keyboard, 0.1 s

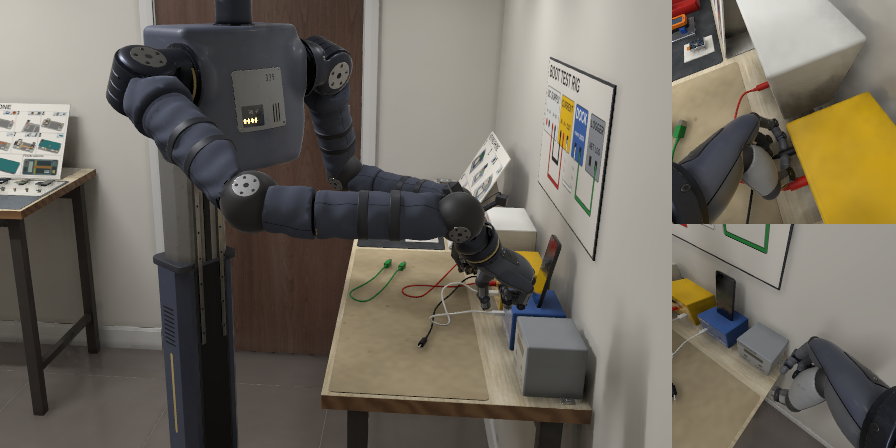R 271 486 1099, -6 93 36, 99 2 12, 11, tips 15 29 124, 15 66 126, 6 43 74, -10 40 66, -22 39 60. L 366 656 1613, 32 87 -37, -7 -37 -93, 1, tips 19 -35 106, 22 -56 109, 7 -45 63, -10 -43 56, -22 -42 51. Base. Camera 685, 0 30 95, 100 -1 0

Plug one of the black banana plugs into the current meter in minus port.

R> x1 L> x1 index 1 1 -1
